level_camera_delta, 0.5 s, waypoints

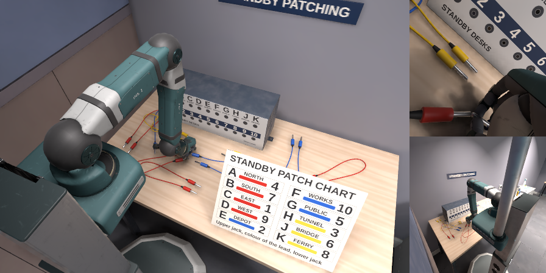R -112 965 723, 2 100 3, 52 -3 86, 0, tips 17 38 104, 19 53 108, 6 44 63. Base. Camera 963, -3 76 65, 100 5 0

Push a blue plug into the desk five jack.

R500500500t502506497i501494496m500500500 B500500500
